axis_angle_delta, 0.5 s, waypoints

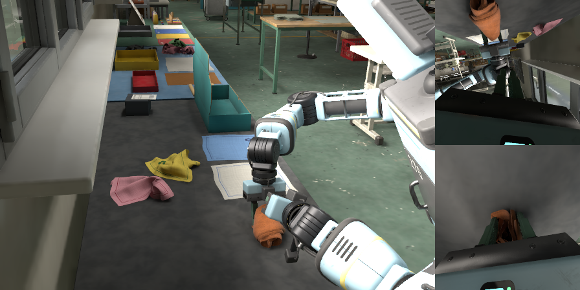R 490 -57 18, -5 20 -98, -95 -30 -1, 41. L 480 101 183, 32 -91 -25, 89 21 40, 8. Base. Camera 553 1015 710, 6 -92 -40, -100 -7 2

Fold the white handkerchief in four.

right position: 0.0 0.0 0.1; gripper: 5.5
left position: 0.0 0.0 0.0; rotation: 0.24 -0.66 -0.71 0.7; gripper: 0.9
base: 0.0 0.0 0.0
